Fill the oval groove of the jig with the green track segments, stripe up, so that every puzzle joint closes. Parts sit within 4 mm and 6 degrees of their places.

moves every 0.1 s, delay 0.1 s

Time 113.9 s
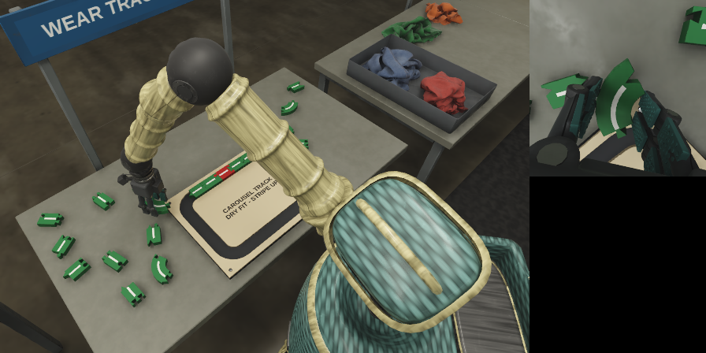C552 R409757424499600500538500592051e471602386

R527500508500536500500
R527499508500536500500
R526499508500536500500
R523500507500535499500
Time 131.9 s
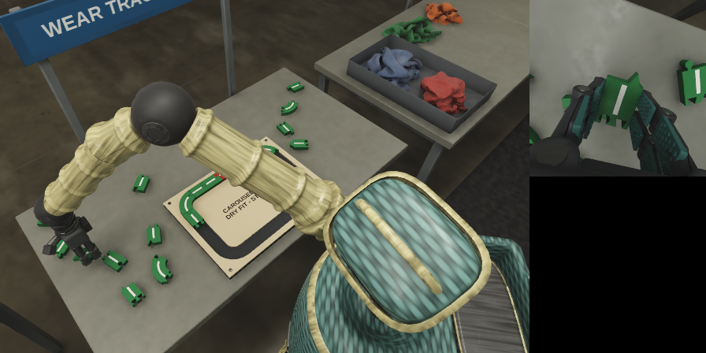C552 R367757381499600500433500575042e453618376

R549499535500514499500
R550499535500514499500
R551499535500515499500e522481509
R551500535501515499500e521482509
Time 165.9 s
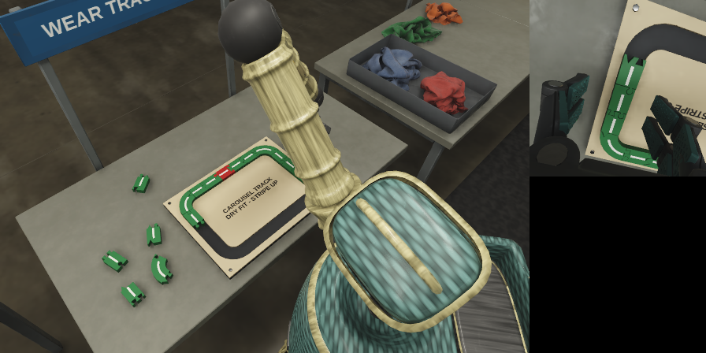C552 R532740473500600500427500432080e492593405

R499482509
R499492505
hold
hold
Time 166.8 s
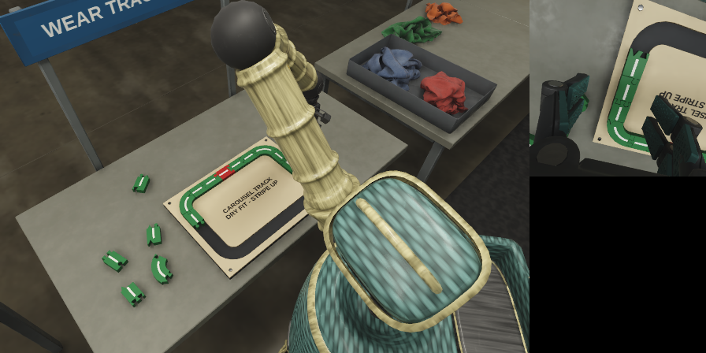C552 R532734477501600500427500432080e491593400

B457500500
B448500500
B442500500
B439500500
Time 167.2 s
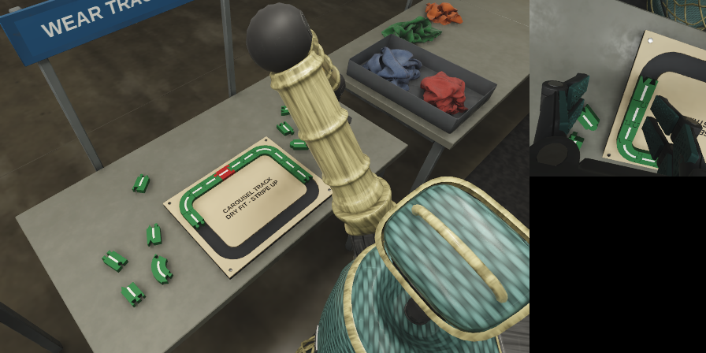C552 R551733474500600500427500432080e509593397

B440500500
B443500500
B450500500
B460500500
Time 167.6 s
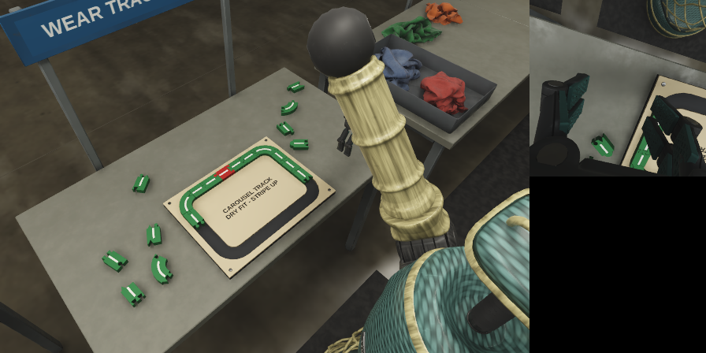C552 R577733471500600500427500432080e535593394

B472500500
B485500500
B498500496
B507500486
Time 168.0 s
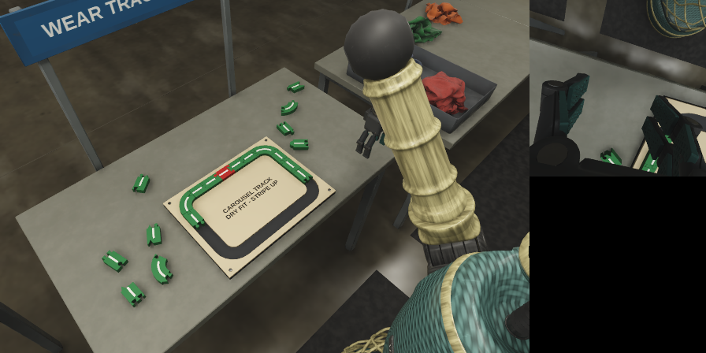C552 R590733469500600500427500432080e547593392

B513500472
B519499459
R502500500 B525499448
B529498440
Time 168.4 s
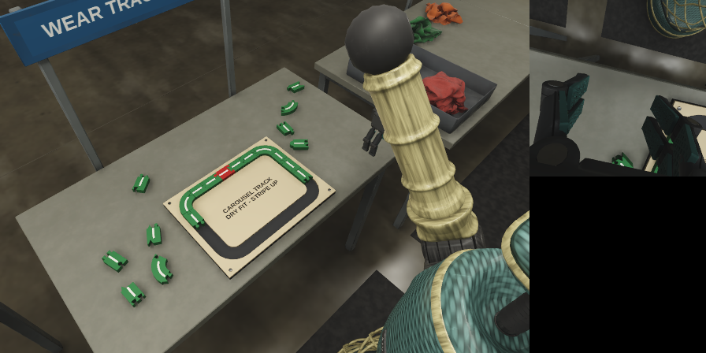C552 R598733472500600500422500438080e550593399

R500500500 B532498433
B534498429
Re505497499 B534498427
B534498427
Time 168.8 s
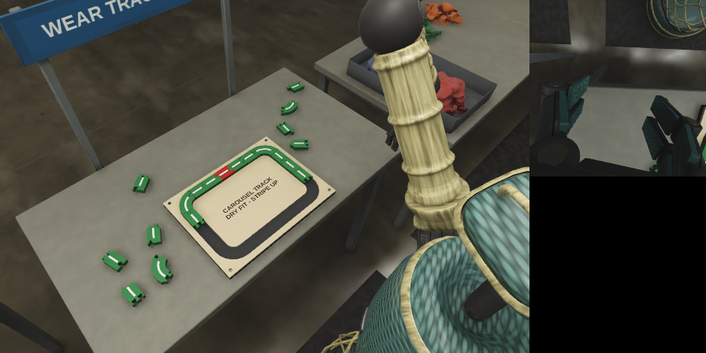C552 R621733476500600500411500455080e559593414

B532498432
B529498438
B524498448
B519499459
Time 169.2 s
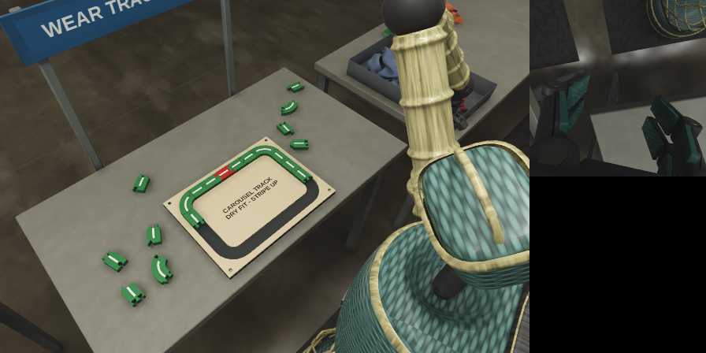C552 R645734476500600500403500475080e573592427

R499499499 B514499472
R498499500 B508499485
R498499500
hold
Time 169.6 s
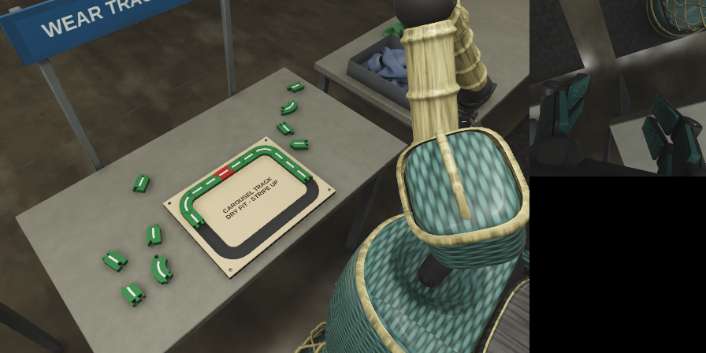C552 R655734474500600500401500484080e578592433

hold
hold
hold
R498500500500498500500 B500500500
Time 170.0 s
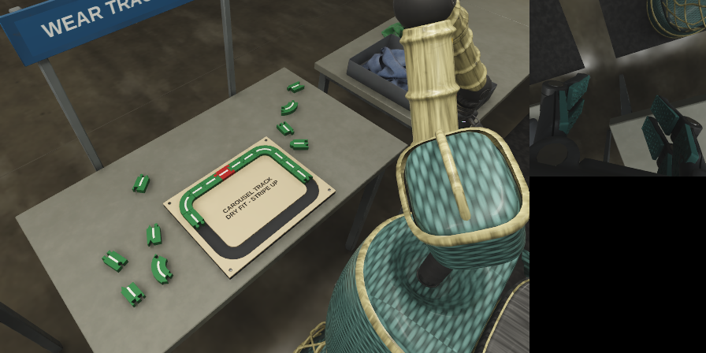C552 R654733474500600500401500484080e578592432

R496500501500494500500
R490501504500486500500
R483502507500478500500
R473504511500470500500
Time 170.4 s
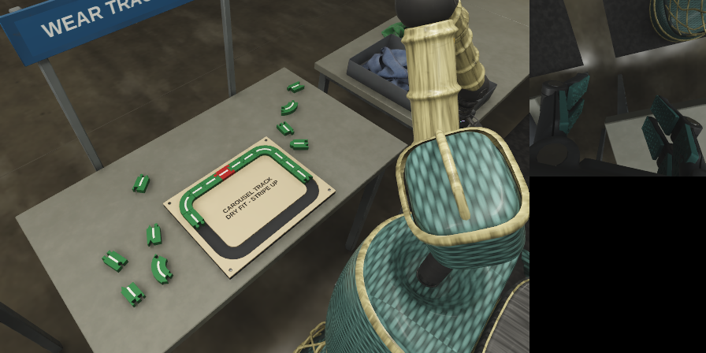C552 R652734475500600500404500473080e579591431

R463505515500465500500
R454507519500462500500
R447508522500461501500
R444509524500461501500
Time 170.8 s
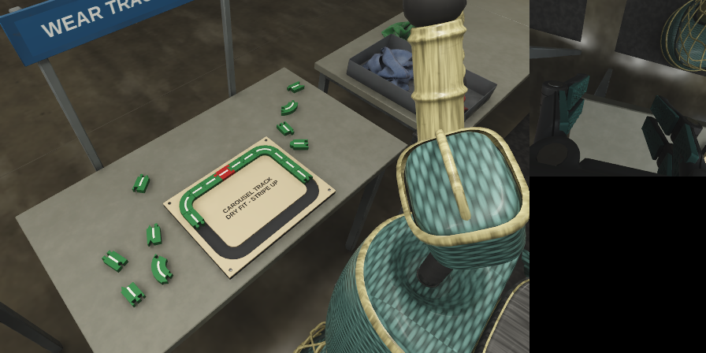C552 R637736481501600499430500429080e580588426

R443509525501461501500
R442509524501462501500
R442508524500462501500
R442509525500461501500
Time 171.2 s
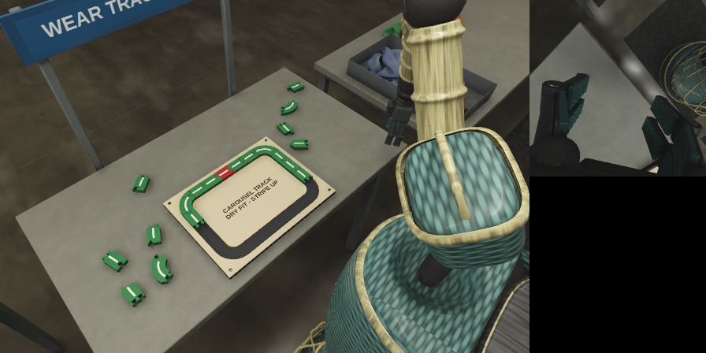C552 R611741492501600500482500402080e578588425

R442510526500461501500
R442509525500461501500
R442509525500461501500e504509517
R442509525500462502500e503511520
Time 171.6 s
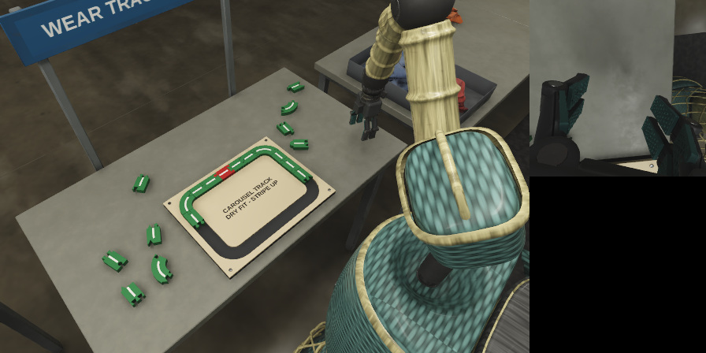C552 R586745503501600499540499409080e575591430

R442509525500462502500e499514521
R442510525500461501500e497516522
R442510525501461501500
R442510525501461501500
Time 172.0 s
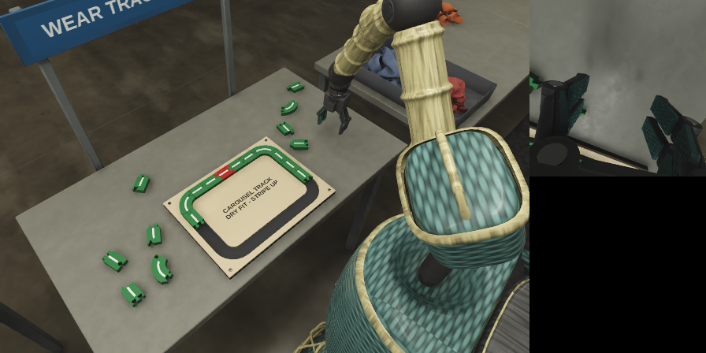C552 R560749513501600499585499447080e574598438

R443509525500461501500
R447510524500462501500
R451510521500462501500
R460508517500464501500
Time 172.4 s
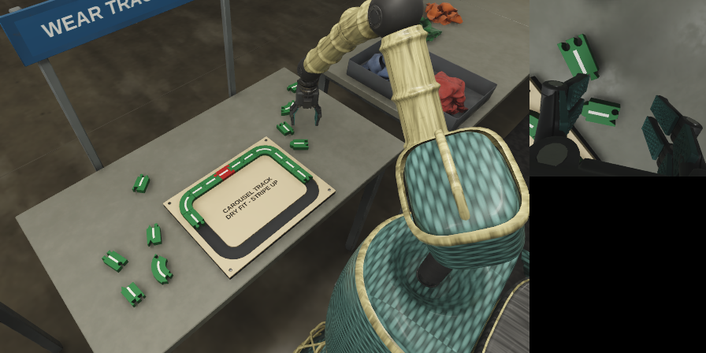C552 R535753524501600500600499504080e570607449

R469506513500467501500
R480505509501474501500
R489504506501483501500
R495501502500492501500
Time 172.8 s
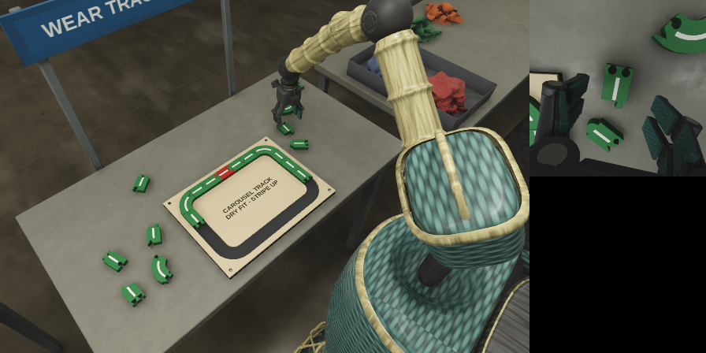C552 R521756529501600500586500551080e570616457

R499500500
R500500499500500500500
hold
hold
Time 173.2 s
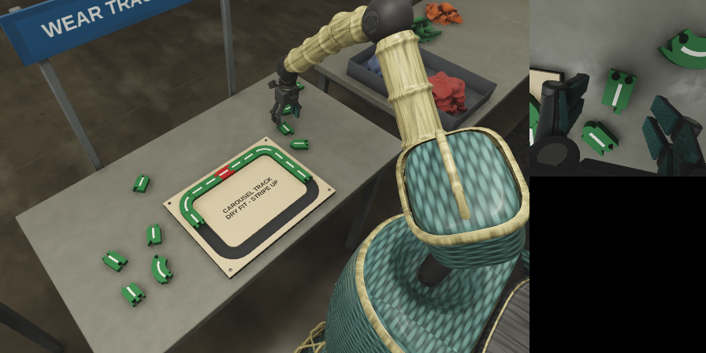C552 R519757530500600500582500557080e571617459

R500500500
hold
hold
R500502500500500500477
R500506500
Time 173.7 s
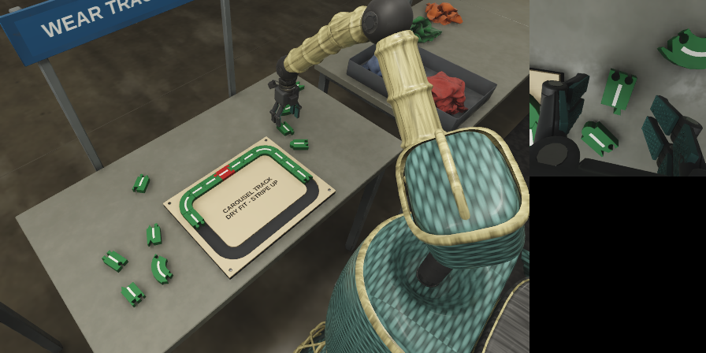C552 R519757530500600500582500557079e571617459

R500511500
R500514500
R500517500
R500519500
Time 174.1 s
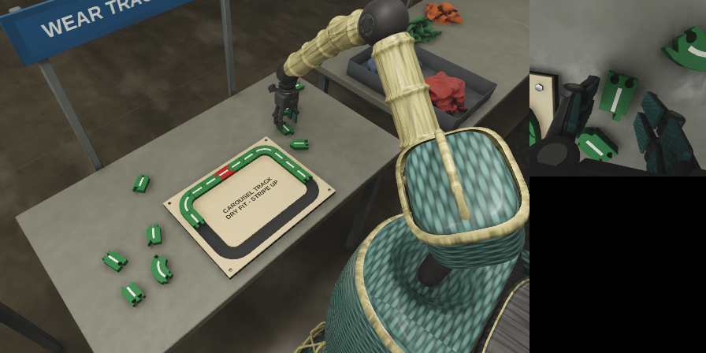C552 R519762531500600500582500557057e570619461

R500517500
R499512500
R500506499
R500501499
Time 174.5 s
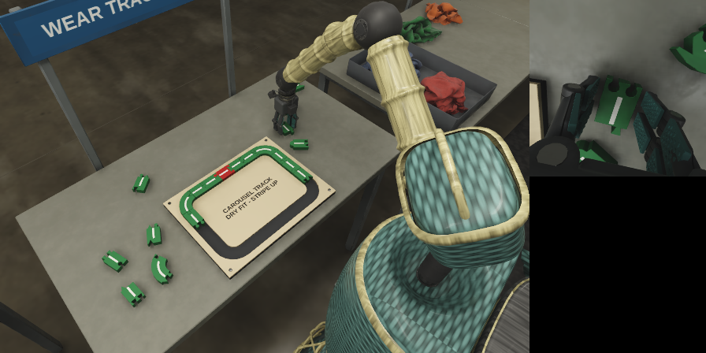C552 R519769531500600500582500557057e568624463

hold
hold
R500499500500500500477
hold
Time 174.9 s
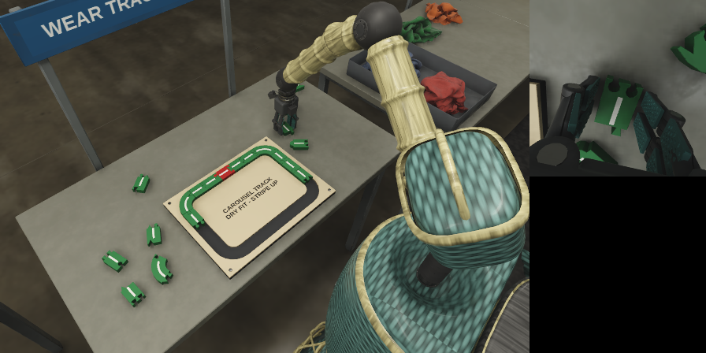C552 R519769531500600500582500557056e568624463

hold
R500500499
R500499499
R499493499
R499485498
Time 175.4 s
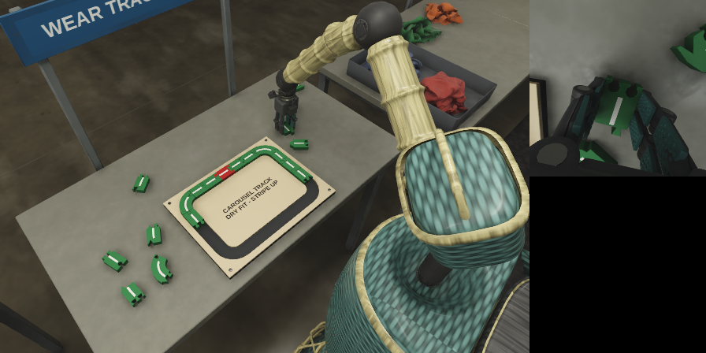C552 R519769531500600500582500557042e568624463

R497478494
R493475488
R488479479500499500500
R483487471
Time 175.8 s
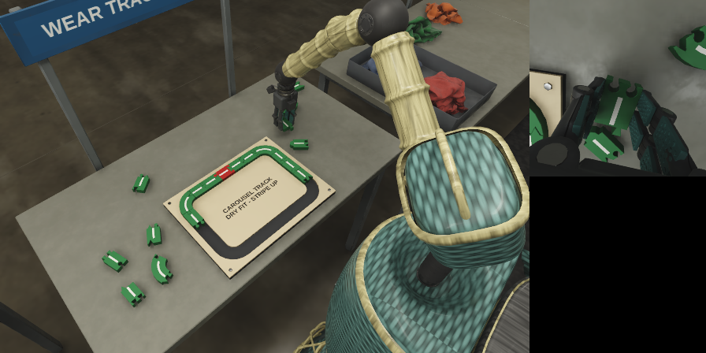C552 R517760527500600500582500557042e569618459

R478494462500499500500
R473498455500498500500e482487478
R470499449e480487476
R469499446500498500500e477488474
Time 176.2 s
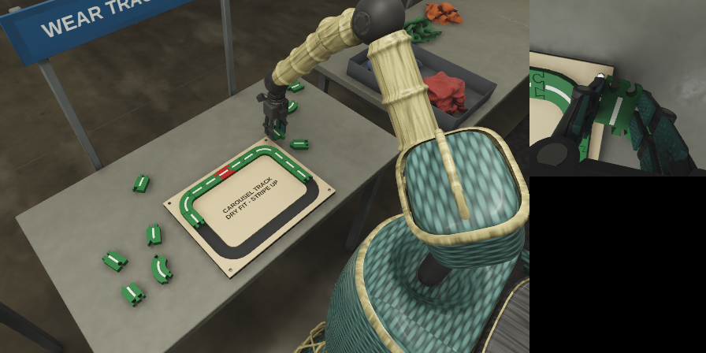C552 R505757506500600501581500559042e561610447

R469499446e476490472
R468500446499499500500e476491471
R468500446499498500500e476492471
R469499446e477493470
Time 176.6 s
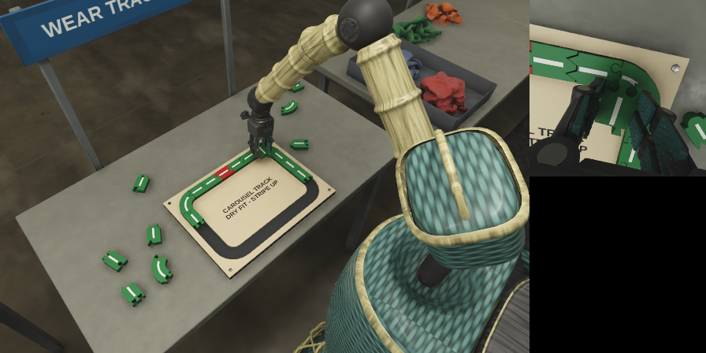C552 R493757485500600500579500561042e552607437

R469499446500499500500e478494470
R469500446500498500500e477496469
R468500446499498500500
R468500446
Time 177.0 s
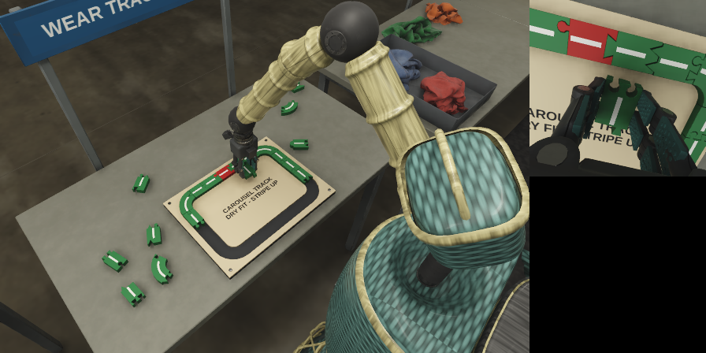C552 R478757458500600501577499563042e539604418

R468499446499499501500
R468499446500498501500
R469500446500498500500
R469500447499498500500
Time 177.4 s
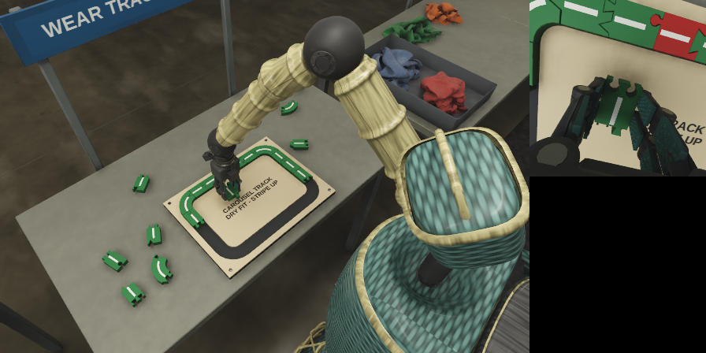C552 R466757437500600501576499565042e532603406

R470500451
R473500456499499500500e490504486
R479501463500498500500e496505502
R483503472e496505504
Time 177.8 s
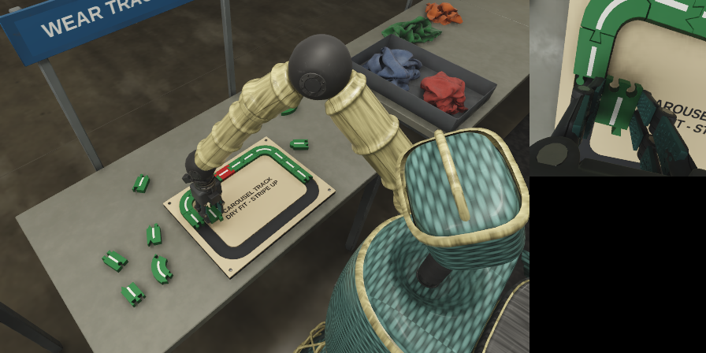C552 R453758415501600500575499566042e524605394

R489504481499499501500e496504502
R493504488e497503504
R497503494e499503507
Re501502508
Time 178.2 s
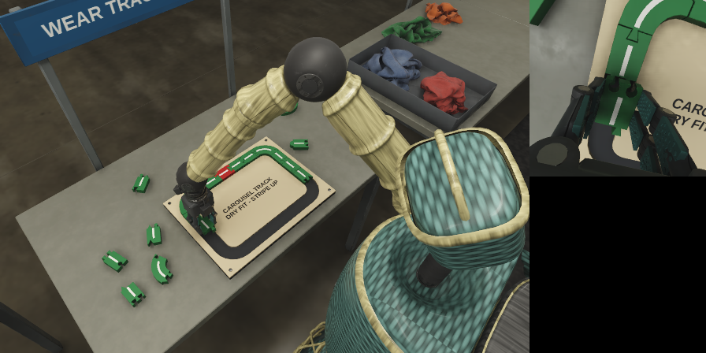C552 R449759407500600500574500568042e522607395

hold
R500500500
hold
hold
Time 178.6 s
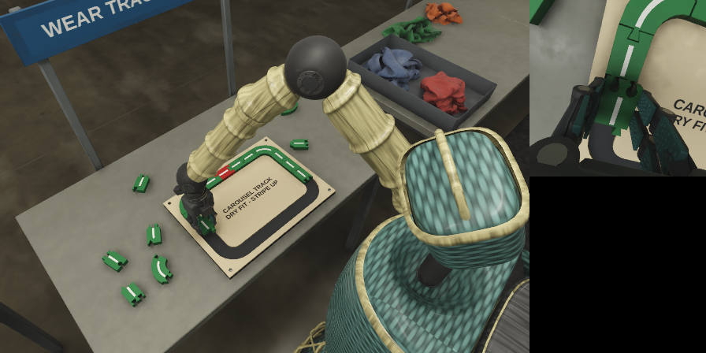C552 R449760407500600500574500568042e523607397

hold
hold
R500500499
R499502498
R499504498
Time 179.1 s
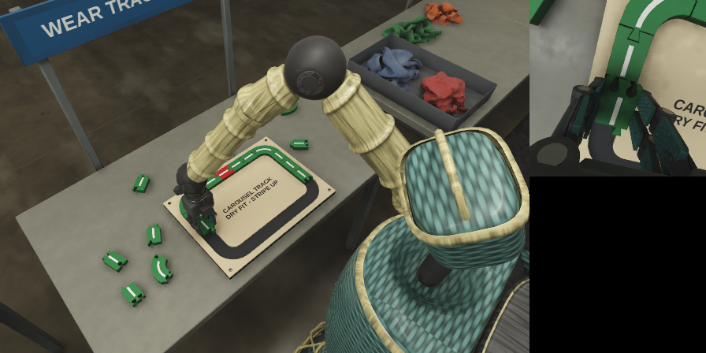C552 R449760407500600500574500567042e523607397

R500504499
R500506499
R500507500
R500508500
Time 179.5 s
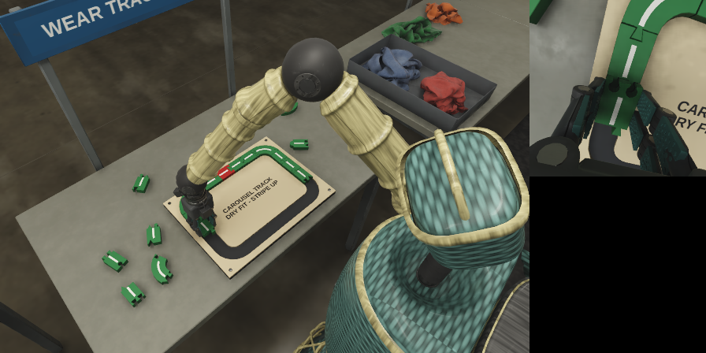C552 R449762407500600500574500567042e521609396

R500508500
R500507500
R500504500
hold
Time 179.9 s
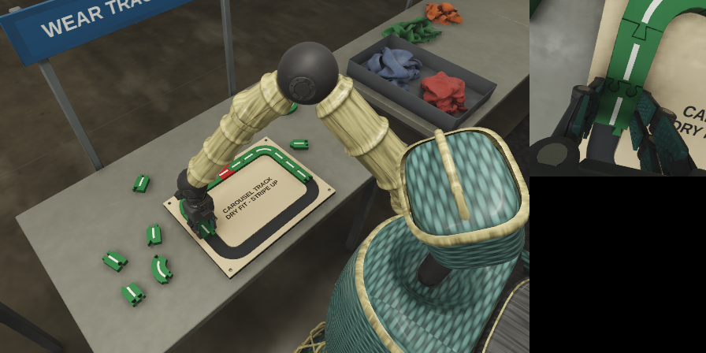C552 R449765407500600500574500567042e519611397

hold
hold
R500500500500499500514
hold
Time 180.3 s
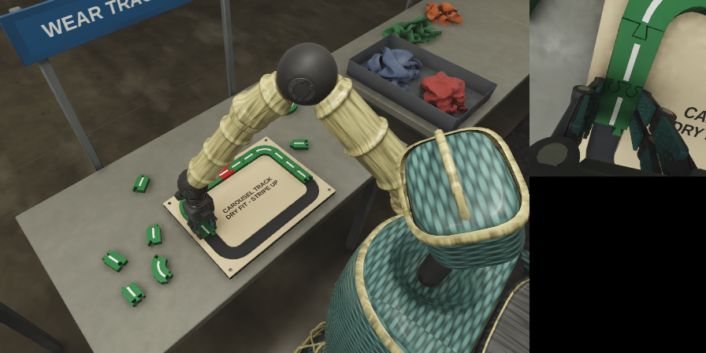C552 R449766407500600500574500568043e519611397

R500500500500500500500
hold
R500497500
R500492500500499500500
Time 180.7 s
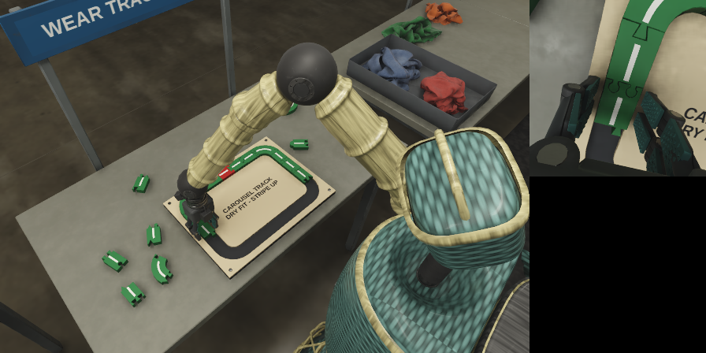C552 R449766407500600500573500568057e519611397

R498487501500495500500
R494484504500489500500
R487486510500480500500
R480492516500471500500
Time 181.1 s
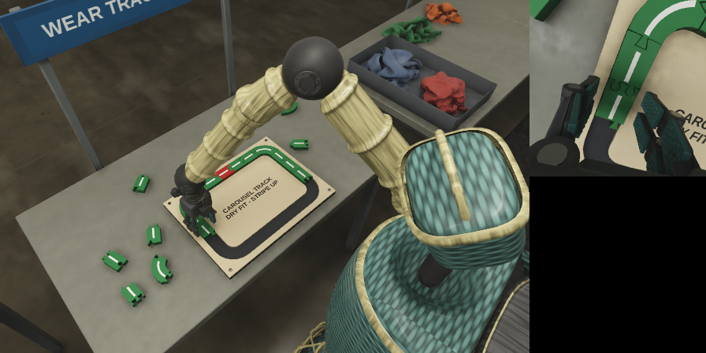C552 R447760408500600500564500577057e522609399

R472497522500466500500
R465499527500463500500
R460500531500462500500e494535547
R456500534500462500500
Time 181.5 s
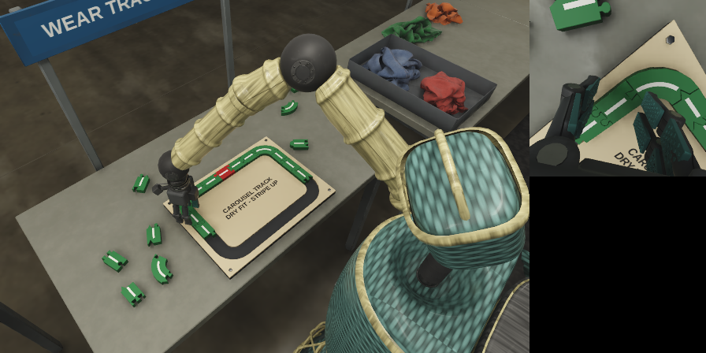C552 R431758420500600500509500600057e521621419

R454501536500461501500
R453501535500461501500
R453500535500462501500
R453500535500462501500
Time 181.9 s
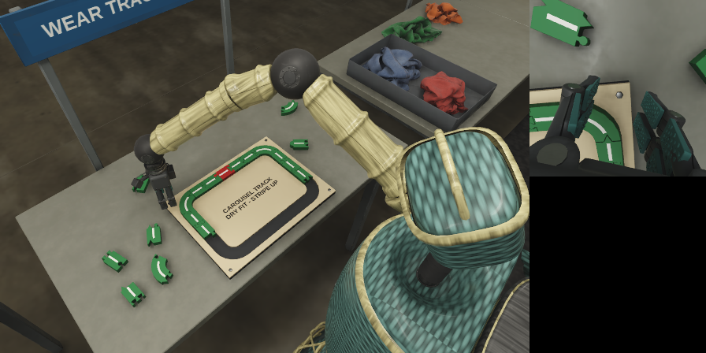C552 R413758435501600500458500591057e517636432

R456501534500461501500
R458501531501461501500
R463502527501463501500
R470504520500465501500
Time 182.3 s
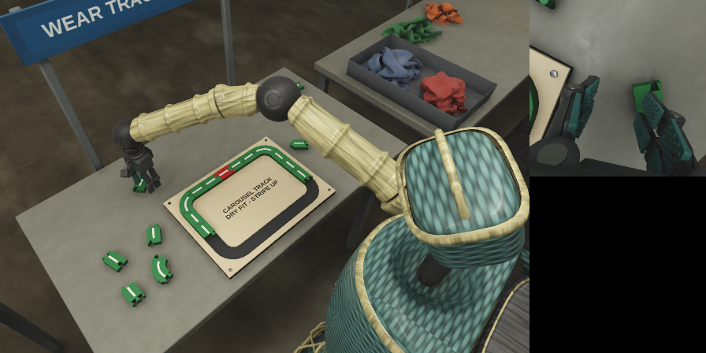C552 R394759450501600500415501552057e508659437

R478506514500470501500
R486507509501478501500
R492506503501487501500
R496504500501495501500
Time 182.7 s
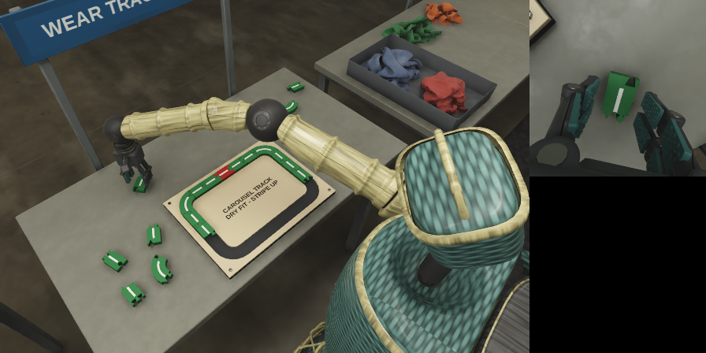C552 R386762456501600500401501515057e501675434

R498502499
R500500499500500501500
hold
R500499500
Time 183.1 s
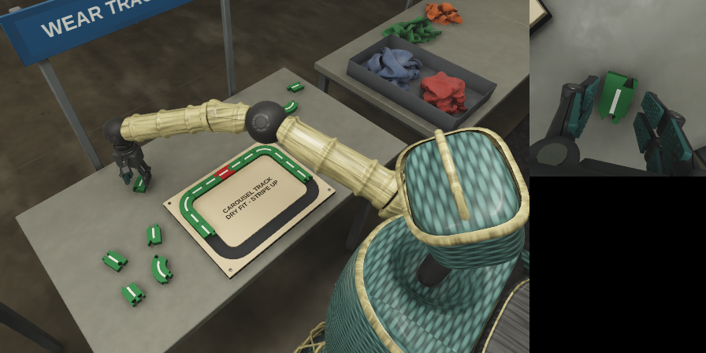C552 R386762456500600500401500513057e500676434

hold
hold
R500503499
R501507499
R501511499
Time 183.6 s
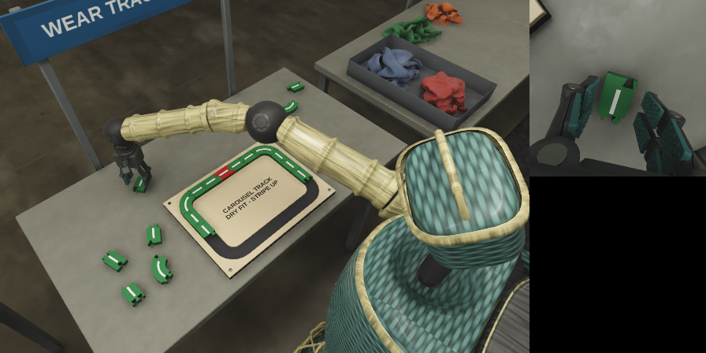C552 R386763456500600500401500513057e501676434

R501513500
R501512499
R500508499
R500504500
